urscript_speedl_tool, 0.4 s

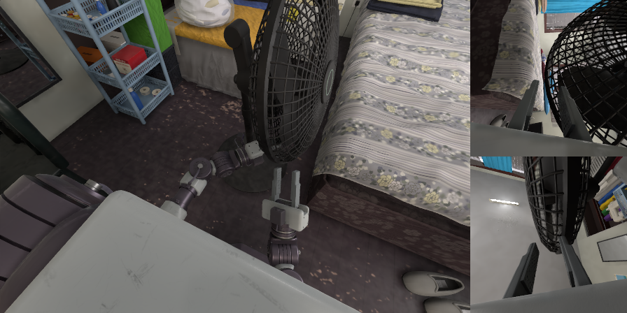R 128 422 238, 1 -68 73, -74 49 46, 38. L 166 546 424, 92 -8 38, 4 -95 -31, 35. Camera 1108, 0 84 55, 100 0 0

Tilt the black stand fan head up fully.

speedl(in_tool([-0.002, 0.000, 0.013, 0.00, 0.00, 0.00]), a=5) # right
rq_move(162) # right
speedl(in_tool([-0.043, 0.088, 0.059, -0.16, 0.08, -0.25]), a=5) # left
rq_move(162) # left
